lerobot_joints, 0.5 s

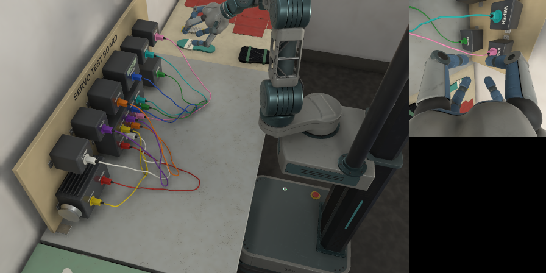R joints -31 101 7 113 -50 26 14, 557 -193 1085, 75 -3 -66, 45 -72 53, 55, tips 0 -39 157, 35 0 156, 0 35 156, -36 0 156. Torso joints 588. Base. Camera 223 992 1932, 15 -63 -76, -97 -24 1
{"j1.pos": -31.5, "j2.pos": 101.4, "j3.pos": 7.0, "j4.pos": 112.7, "j5.pos": -50.2, "j6.pos": 25.9, "j7.pos": 13.9, "grip.pos": 34, "thumb_x.pos": 0.0, "thumb_y.pos": -39.0, "thumb_z.pos": 156.7, "index_x.pos": 35.4, "index_y.pos": 0.0, "index_z.pos": 156.0, "middle_x.pos": 0.0, "middle_y.pos": 35.1, "middle_z.pos": 156.0, "ring_x.pos": -36.0, "ring_y.pos": 0.0, "ring_z.pos": 156.2, "t1.pos": 588.5, "forward.pos": 0.0, "left.pos": 0.0, "turn_left.pos": 0.0}

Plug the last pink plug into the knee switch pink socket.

{"j1.pos": -27.7, "j2.pos": 102.4, "j3.pos": 0.8, "j4.pos": 108.2, "j5.pos": -54.5, "j6.pos": 43.5, "j7.pos": 19.0, "grip.pos": 44, "thumb_x.pos": 0.0, "thumb_y.pos": -43.9, "thumb_z.pos": 157.6, "index_x.pos": 44.2, "index_y.pos": 0.0, "index_z.pos": 157.3, "middle_x.pos": 0.0, "middle_y.pos": 44.1, "middle_z.pos": 157.3, "ring_x.pos": -44.1, "ring_y.pos": 0.0, "ring_z.pos": 157.5, "t1.pos": 588.4, "forward.pos": 0.2, "left.pos": 0.0, "turn_left.pos": 0.0}
